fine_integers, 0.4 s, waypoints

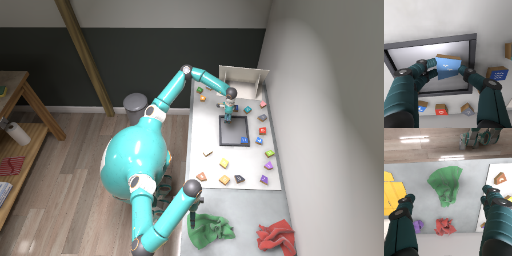R 333 -341 260, 0 0 -100, 0 100 0, 126, tips 0 -75 146, 12 74 147, -12 74 147. L 537 341 86, 0 0 -100, 17 99 0, 38, tips 0 28 145, 12 -28 146, -12 -26 146. Base. Camera 368 -735 1412, -4 60 -80, 100 4 -2
33265,-34071,25993,-6,-31368,-10,12610,0,-7493,14557,1152,7365,14673,-1152,7365,14673,53710,34123,8585,2600,31290,-23,3752,0,2777,14475,1152,-2781,14610,-1152,-2588,14606,0,0,0

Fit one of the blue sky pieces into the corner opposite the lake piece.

33277,-34074,26001,-6,-31370,3,12610,0,-7487,14559,1151,7360,14675,-1152,7360,14675,52109,37595,7113,-1049,31402,18,2295,0,954,13899,1152,-1412,14273,-1152,-1149,14156,2,-5,-1
